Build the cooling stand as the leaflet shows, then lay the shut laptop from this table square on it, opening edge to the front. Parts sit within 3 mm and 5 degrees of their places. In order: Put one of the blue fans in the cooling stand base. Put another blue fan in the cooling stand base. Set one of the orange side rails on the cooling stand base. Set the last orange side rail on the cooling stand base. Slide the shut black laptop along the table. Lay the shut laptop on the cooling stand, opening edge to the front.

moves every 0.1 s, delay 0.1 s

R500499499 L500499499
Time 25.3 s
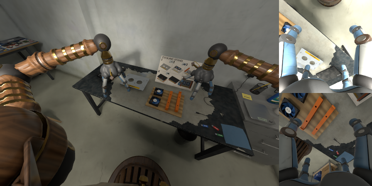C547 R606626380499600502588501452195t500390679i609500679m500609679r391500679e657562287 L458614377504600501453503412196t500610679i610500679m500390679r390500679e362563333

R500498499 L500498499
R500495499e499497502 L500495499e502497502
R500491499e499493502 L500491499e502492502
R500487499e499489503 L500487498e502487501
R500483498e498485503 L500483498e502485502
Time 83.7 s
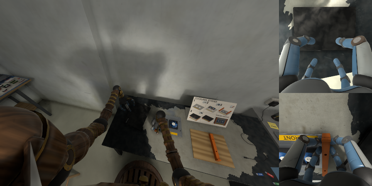C547 R547751356501600503445498583031t500475677i526504676m504525677r476497677e560677250 L470735410538591482528470409100t500560679i559500679m500441679r441500679e432659320

R501504499t502513493
R501504499t502513493
R501504499t502513493
R500504499t502513493
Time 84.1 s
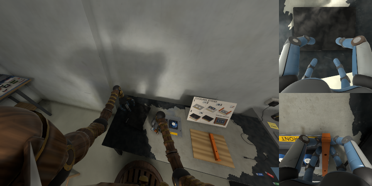C547 R547753356501600504445497583031t500475677i526504676m504525677r476497677e560677250 L470735410538591482528470409100t500560679i559500679m500441679r441500679e432659320

R500504499t502513493
R500502499t502513493
R501501499t502513493
Rt502513493
Rt502513493
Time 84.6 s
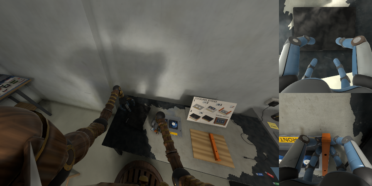C547 R547755356501600504445497583031t500475677i526504676m504525677r476497677e560677250 L470735411538591482528470409100t500560679i559500679m500441679r441500679e432659320

R501499499t502513493
Rt502513493
Rt502513493
Rt502513493
Rt502513493
R500500499t501507497i492496497m496491496r509504496
R500501499t500501500i499500500m500499500r501500500
Rt500499500i501500500m500501500r499500500
Rt500498500i502499500m499502500r498501500
Rt500498500i502498500m498502500r498501500
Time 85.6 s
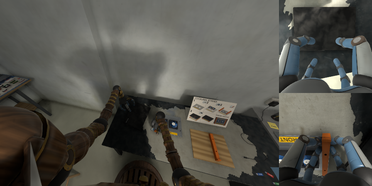C547 R547755356501600504445497583033t500474678i527506677m505526678r475496678e560677250 L470735411538591482528470409100t500560679i559500679m500441679r441500679e432659320

Rt500497500i503498500m498503500r497501500
Rt500490500i511497501m497511500r487503500
Rt500487500i514496501m497513500r484504500
Rt500492501i509497501m498509501r485504501
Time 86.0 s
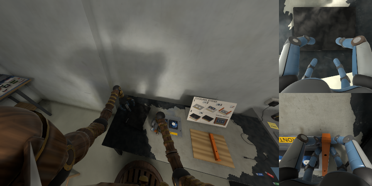C547 R547755356501600504445497583043t500468678i532503677m503531678r471497677e560677250 L470735410538591482528470409100t500560679i559500679m500441679r441500679e432659320

Ri502498501r486504503
Ri499499501m499501501r489504503
Rr489504503
R502497501r488505503
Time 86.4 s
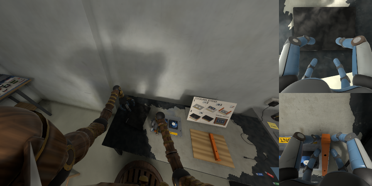C547 R547755356501600504445497584060t500460679i540500679m501540679r463498677e560677250 L470735411538591482528470409100t500560679i559500679m500441679r441500679e432659320

R502490501r488505504
R503479500r489505504
R505469499
R514466494r497502501
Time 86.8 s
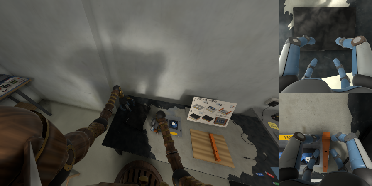C547 R548747356501600504445497584060t500460679i540500679m500540679r452503681e560678248 L470735410538591482528470409100t500560679i559500679m500441679r441500679e432659320

R528471485501500499500r506498499
R541481477503500498500r508497498
R552490472505500497500r507497498
R557495469507500496500
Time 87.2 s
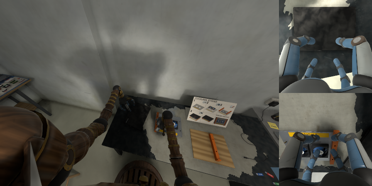C547 R561738349502600508445495583060t500460679i540500679m500540679r457501679e562679241 L470735410538591482528470409100t500560679i559500679m500441679r441500679e432659320

R558497468508501495500
R557498469508501494500r501500500
R556498469509501493500
R557498469509501494500
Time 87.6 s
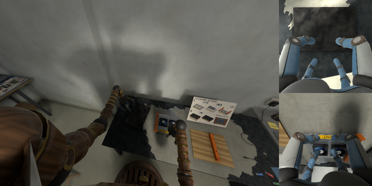C547 R585737337509598520445489583060t500460679i540500679m500540679r460500679e562679222 L470735411538591482528470409100t500560679i559500679m500441679r441500679e432659320

R557499469507501495500
R557500470505501497500
R557501470502500499500
R557501470500500501500
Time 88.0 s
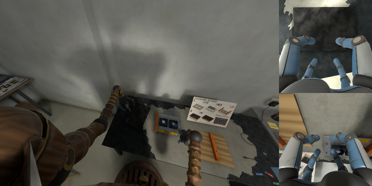C547 R610736324515595528445484582060t500460679i540500679m500540679r460500679e560677208 L470735411538591482528470409100t500560679i559500679m500441679r441500679e432659320

R557501470500501502500
R557501471500501502500
R557502471499500502500
R556502470499500502500
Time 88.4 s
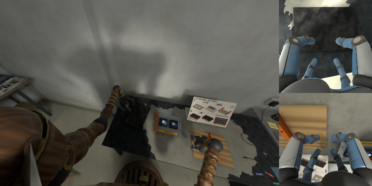C547 R635737311511595528446482582060t500460679i540500679m500540679r460500679e561678210 L470735411538591482528470409100t500560679i559500679m500441679r441500679e432659320

R556503470499501502500
R556503471499501502500
R555503472499500502500
R550503474
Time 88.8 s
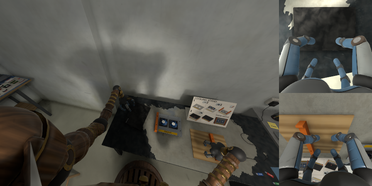C547 R662739297506596528446480582060t500460679i540500679m500540679r460500679e567679226 L470735411538591482528470409100t500560679i559500679m500441679r441500679e431659320

R542502478499501500500
R531501483499501500500
R520500489
R511500493
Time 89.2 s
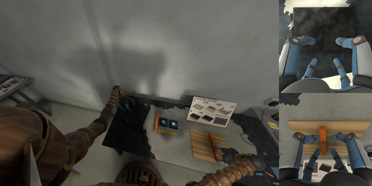C547 R676740290505596528447479582060t500460679i540500679m500540679r460500679e573679236 L469735411538591482528470409100t500560679i559500679m500441679r441500679e431659320

hold
hold
hold
hold
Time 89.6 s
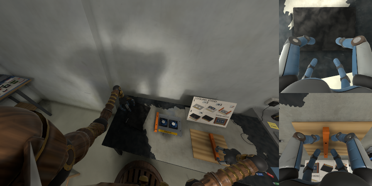C547 R678740289506596527447480582060t500460679i540500679m500540679r460500679e575678238 L470735411538591482528470409100t500560679i559500679m500441679r441500679e431659320

hold
R500501500
hold
R500500500
hold
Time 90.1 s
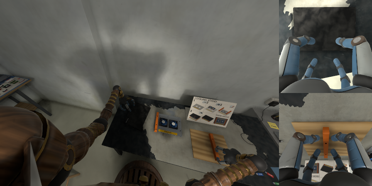C547 R678741289506596527447480582060t500460679i540500679m500540679r460500679e574678238 L470735411538591482528470409100t500560679i559500679m500441679r441500679e431659320

hold
R500504501497500501500
R500510503494500501500
R500515505491500502500
R499518505491500502500
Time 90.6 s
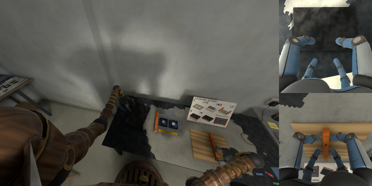C547 R678744290505598521447485583060t500460679i540500679m500540679r460500679e576678241 L470735411538591482528470409100t500560679i559500679m500441679r441500679e431659320

R499518503494500501500
R499518500
R500515499
R499511499
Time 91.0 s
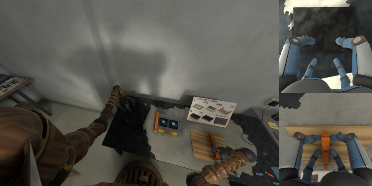C547 R678753291503599514447490584060t500460679i540500679m500540679r460500679e578677245 L470735411538591482528470409100t500560679i559500679m500441679r441500679e431659320

R499506500
hold
hold
hold
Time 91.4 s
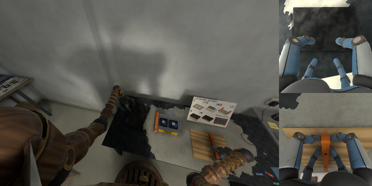C547 R678755291503599514447490584060t500460679i540500679m500540679r460500679e578677245 L470735411538591482528470409100t500560679i559500679m500441679r441500679e431659320

Rt500503500i497500500m500497500r503500500
Rt500505500i495500500m500495500r505500500
Rt500505500i495500500m500495500r505500500
Rt500505500i495500500m500495500r505500500
Rt500505500i495500500m500495500r505500500
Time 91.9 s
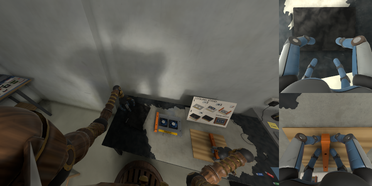C547 R678755291503599514447490584050t500465679i535500679m500536679r465500679e578677245 L470735411538591482528470409100t500560679i559500679m500441679r441500679e431659320

Rt500505500i495500500m500495500r505500500
Rt500505500i495500500m500495500r505500500
Rt500500499i498500500m500495500r505500500
Rt500499500i500500499m500499500r502500500
Rt500506497i491499496m499491496r508500496
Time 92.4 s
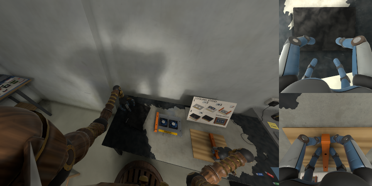C547 R678755291503599514447490584041t500469679i531500679m501530680r470499680e578677245 L470735411538591482528470409100t500560679i559500679m500441679r441500679e431659320

Rt500513495i482499492m499484492r515501492
Rt500517493i477499489m499478489r521501489
R500499499t500515493
Ri480495490m497482491r518504491
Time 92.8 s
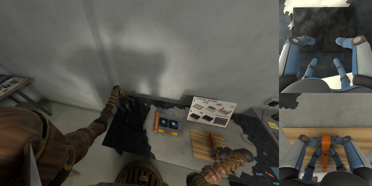C547 R678755291503599514447490584032t500474678i527504678m503526678r475497677e578677245 L470735411538591482528470409100t500560679i559500679m500441679r441500679e431659320

Rt500512494i480493490m496482491r516505492
Rr516506492
hold
R499498499i481491490m495483491r516507492
R499492499
R499484500
R498473501i481490490r516508492
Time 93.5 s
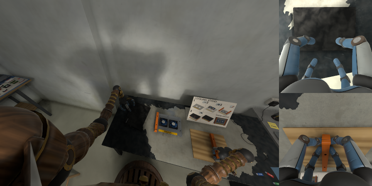C547 R678754291503599514447490584032t500474678i527503678m503526678r475497677e578677245 L469735411538591482528470409100t500560679i559500679m500441679r441500679e431659320

R495466503
R483468511501500498500i481489490m494482491r516509492
R469476520502500496500
R458485527503500494500i480488489m493482490r516510491
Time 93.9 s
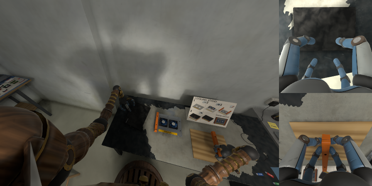C547 R674741293505599514447490584032t500474678i527503678m503526678r475497677e575678242 L469735411538591482528470409100t500560679i559500679m500441679r441500679e431659320

R452492532505499492500
R450496534505499491500i481487489
R449498534505499492500
R450500535
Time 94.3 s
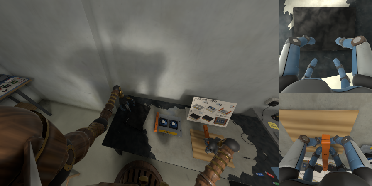C547 R656737307516597518446493584032t500474678i527503678m503526677r475498677e566679225 L470735411538591482528470409100t500560679i559500679m500441679r441500679e431659320

R451502534501498501500t501513493i481486489m492483490r516511491
R452503535500498505500
R452505534499498508500
R453505534498498509500t501513493m491483491r515512491
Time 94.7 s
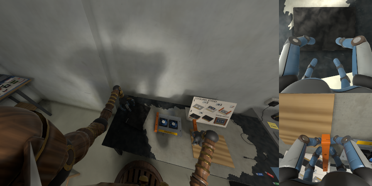C547 R632738324516597520444492583032t500474678i527502678m503526677r475498677e565679224 L470735411538591482528470409100t500560679i559500679m500441679r441500679e432659320

R455506533498498509500
R463510527498498507500
R472514519499499505500t501513494m490483491r515513492
R483514511
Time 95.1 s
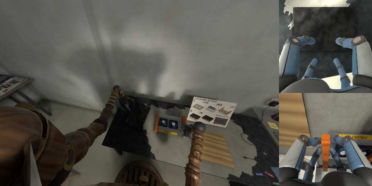C547 R614742337505599516443489582032t500474678i527502678m503526677r475498677e565679232 L470735411538591482528470409100t500560679i559500679m500441679r441500679e432659320

R493511504
R499506500
Rt501513493m489483491
hold
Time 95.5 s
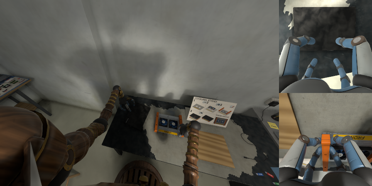C547 R610747340503599516443488582032t500474678i527502678m503526677r475498677e565679232 L470735411538591482528470409100t500560679i559500679m500441679r441500679e432659320

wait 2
Rt501513493m488483490
hold
Rt501513493r516513491
Rt501513493i481486490m487483491
Rt501513493
Rt501513493
Rt501513493
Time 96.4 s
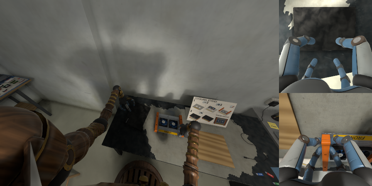C547 R611747340503599517443488582033t500474678i527502677m502526677r475498677e565679232 L470735411538591482528470409100t500560679i559500679m500441679r441500679e432659320

R500501500t501513493
R500504500500501500500t502513493m487482490
R500505501499502500500t502513493m486482490
R500504501t502513493
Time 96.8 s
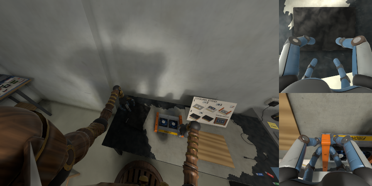C547 R611748340503599516444489582033t500474678i527502677m502526677r475498677e565679233 L470735411538591482528470409100t500560679i559500679m500441679r441500679e432659320

R500504500t502513493
R500505499t502513493
R501505499t502513493
R501504499t502513493
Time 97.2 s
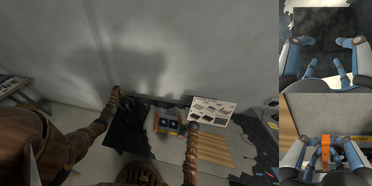C547 R611751340503599515445489583033t500474678i527503677m502526677r475498677e565679234 L470735411538591482528470409100t500560679i559500679m500441679r441500679e432659320

R500504499t502513493
R500505499t502513493
R500505499t502513493
R500504499t502513493
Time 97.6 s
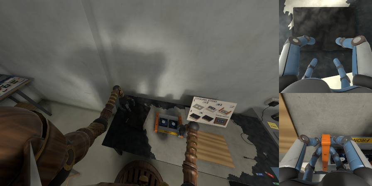C547 R611753340503599515445489583033t500474678i527502677m502526677r475498677e565679234 L470735411538591482528470409100t500560679i559500679m500441679r441500679e432659320

R500504499t502513493
R500504499t502513493
Rt502513493
Rt502513493
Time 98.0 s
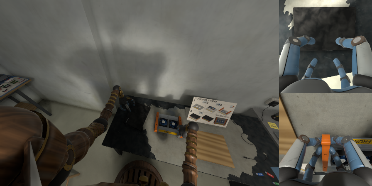C547 R611755340503599515445489583033t500474677i527503677m502526677r475498677e566679234 L470735411538591482528470409100t500560679i559500679m500441679r441500679e432659320

Rt502513493
Rt502513493
R500499499t502513493
Rt502513493
Rt502513493
Rt502513493
Rt502512494i482492491m492483491r515508492
R500500499t501505498i492496497m496493497r507504497
R500501499t500499500i500499500m499500500r499500500
Rt500499500i501499500m499501500
Rt500498500i502499500m499502500r498501500
Rt500498500i502499500m499502500r498501500
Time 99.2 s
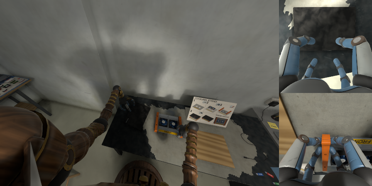C547 R611754340503599516445489583035t500472678i528504678m503527678r474497677e566679234 L470735411538591482528470409100t500560679i559500679m500441679r441500679e432659320

R500501499t500496500i504499500m499504500r496501500
Rt500489500i511497500m498511500r488502501
Rt500490501i510497501m498511501r488503502
Rt500494501i507498501m498507501r492502501
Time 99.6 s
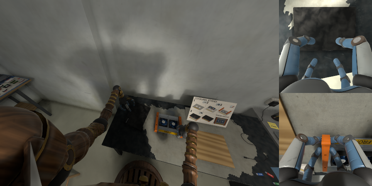C547 R611755340503599516445489583046t500467678i533502678m502532678r468498677e565679234 L470735411538591482528470409100t500560679i559500679m500441679r441500679e432659320

Ri504499501
Ri503499501
Ri503499501
R500495499
R500487499
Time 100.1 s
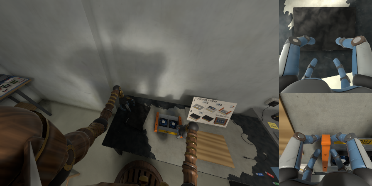C547 R611755340503599516445489583059t500460679i539500678m500539678r461500678e566679234 L470735411538591482528470409100t500560679i559500679m500441679r441500679e432659320

R500477499i500500501
R501469500i499500500
R501471500
R500479499
